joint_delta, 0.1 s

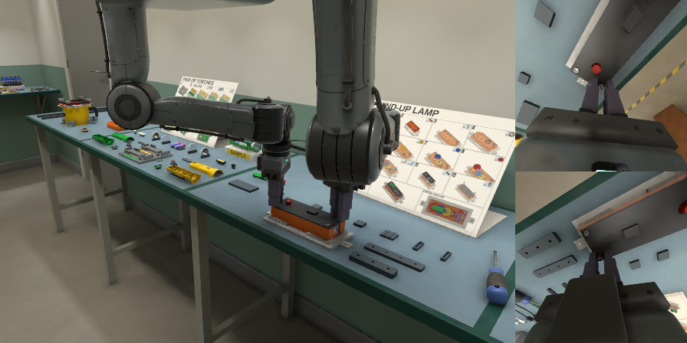R joints -1 4 -18 91 -69 -86 -78, 336 -100 860, 0 0 -100, 25 97 0, 15. L joints -6 2 -47 94 70 -87 92, 287 58 860, 0 0 -100, -90 -43 0, 15. Torso joints 608. Base. Camera -362 -514 1245, 67 66 -34, 70 -71 0

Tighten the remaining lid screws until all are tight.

R501499501500494500215500 L501499499500504501787500
